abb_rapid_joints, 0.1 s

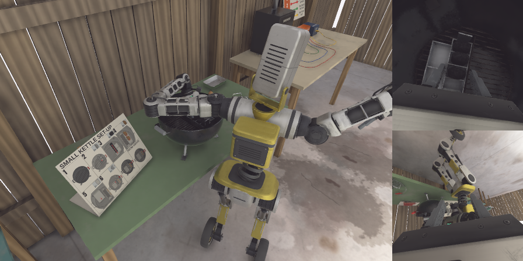R joints -12 135 -17 92 -15 103 34, 271 -390 1057, -47 54 -69, -75 -66 0, 59. L joints 97 118 -96 123 -64 98 79, 184 388 921, -17 -47 -87, -94 34 0, 59. Torso joints 359. Base. Camera -870 -111 1773, 69 33 -64, 43 -90 0
T_ROB_R: MoveAbsJ [-11.7,134.8,-16.9,92.1,-15.1,103.1,34.3], vmax, fine, tool0;
T_ROB_R: g_MoveTo 58.7;
T_ROB_L: MoveAbsJ [96.8,117.6,-96.4,123.3,-63.6,98.1,78.5], vmax, fine, tool0;
T_ROB_L: g_MoveTo 59.2;
Set_torso [359.0];
Set_base [0.0,0.0,0.0];

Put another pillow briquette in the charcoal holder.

T_ROB_R: MoveAbsJ [-11.7,134.8,-16.9,92.1,-15.0,103.2,34.3], vmax, fine, tool0;
T_ROB_L: MoveAbsJ [99.6,116.8,-89.2,125.0,-57.2,102.9,87.7], vmax, fine, tool0;
Set_torso [358.2];
Set_base [-0.1,0.0,0.0];
